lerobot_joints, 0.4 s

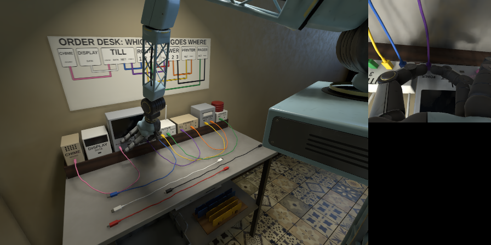R joints -22 63 -12 99 10 -8 -73, 821 128 901, 47 -6 -88, 14 99 1, 5, tips 0 -17 159, 30 125 157, 0 11 160, -30 124 157. Torso joints 735. Base. Camera 67 530 1366, 68 -62 -40, -68 -73 -2
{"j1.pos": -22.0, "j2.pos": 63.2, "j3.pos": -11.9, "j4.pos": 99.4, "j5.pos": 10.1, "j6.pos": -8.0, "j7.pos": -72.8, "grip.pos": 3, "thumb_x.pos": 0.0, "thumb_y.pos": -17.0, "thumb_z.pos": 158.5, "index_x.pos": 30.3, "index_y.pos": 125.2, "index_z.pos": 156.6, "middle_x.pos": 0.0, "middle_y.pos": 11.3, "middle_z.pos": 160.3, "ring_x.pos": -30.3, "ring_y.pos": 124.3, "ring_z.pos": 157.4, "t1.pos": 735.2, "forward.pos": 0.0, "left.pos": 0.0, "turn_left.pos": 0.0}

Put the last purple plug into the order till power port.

{"j1.pos": -21.4, "j2.pos": 63.4, "j3.pos": -11.6, "j4.pos": 98.5, "j5.pos": 9.5, "j6.pos": -7.4, "j7.pos": -73.1, "grip.pos": 0, "thumb_x.pos": 0.0, "thumb_y.pos": 0.8, "thumb_z.pos": 146.6, "index_x.pos": 30.3, "index_y.pos": 127.0, "index_z.pos": 153.8, "middle_x.pos": 0.0, "middle_y.pos": -16.4, "middle_z.pos": 140.3, "ring_x.pos": -30.3, "ring_y.pos": 130.9, "ring_z.pos": 150.8, "t1.pos": 735.2, "forward.pos": 0.0, "left.pos": 0.0, "turn_left.pos": 0.0}
